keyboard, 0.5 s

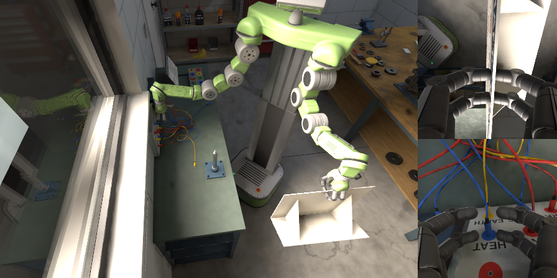R -319 1106 1064, -5 100 -1, 6 -1 -100, 23, tips 18 -19 131, 18 19 130, -18 19 131, -18 -20 131. L 543 969 465, 0 100 -1, 10 -1 -100, 0, tips 18 13 129, 18 -2 128, -18 -2 129, -18 13 129. Base. Camera 1250, -1 78 63, 100 1 0

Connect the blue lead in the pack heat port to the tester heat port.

R> d54 r48 w53 e23 x1
